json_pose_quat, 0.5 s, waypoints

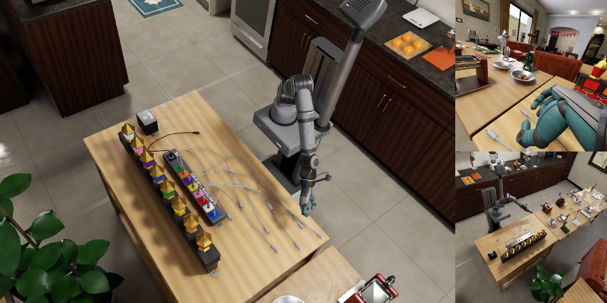R 332 494 125, -10 55 -83, 96 27 7, 14, tips 14 20 90, 14 58 91, 5 37 62. Base. Camera 1068 813 1444, -38 -47 -80, -82 57 5
{"arm": {"position": [0.332, 0.494, 0.125], "rotation": [0.212, -0.569, -0.769, -0.202], "gripper": 0.014, "thumb": [0.014, 0.020, 0.090], "index": [0.014, 0.058, 0.091], "middle": [0.005, 0.037, 0.062]}, "base": [0.000, 0.000, 0.000]}

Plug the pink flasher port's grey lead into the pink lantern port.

{"arm": {"position": [0.314, 0.541, 0.032], "rotation": [0.299, -0.611, -0.701, -0.213], "gripper": 0.015}}
